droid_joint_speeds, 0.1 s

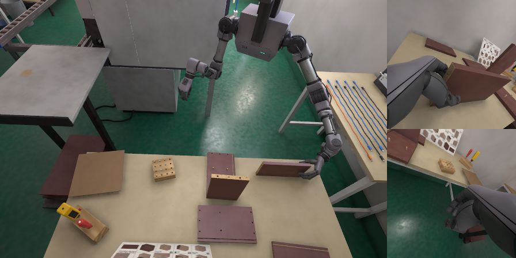R joints 7 3 126 2 -96 2, 463 -278 923, -1 1 -100, 100 -1 -1, 17, tips 16 31 125, 22 62 125, 5 63 125, -11 40 66, -27 38 59. L joints 18 47 51 115 -49 -12, 554 539 844, 42 -79 -45, -88 -47 0, 40, tips 15 -20 124, 23 -74 126, 5 -74 125, -13 -74 121, -34 -76 109. Torso joints 445. Base. Camera 1309 233 1855, -54 -28 -79, -50 86 3

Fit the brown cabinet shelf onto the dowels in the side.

[0.00, 0.00, 0.00, 0.00, 0.00, 0.00, 0.83, 0.000, 0.000, 0.000, 0.000, 0.000, 0.000, 0.000, 0.000, 0.000, 0.000, 0.000, 0.000, 0.000, 0.000, 0.000, 0.00, 0.00, 0.00, 0.00, 0.00, 0.00, 0.62, -0.001, -0.023, 0.000, -0.001, 0.032, 0.001, 0.000, 0.022, -0.001, 0.003, 0.010, 0.000, -0.006, 0.019, 0.000, 0.000, 0.000, 0.000, 0.00]
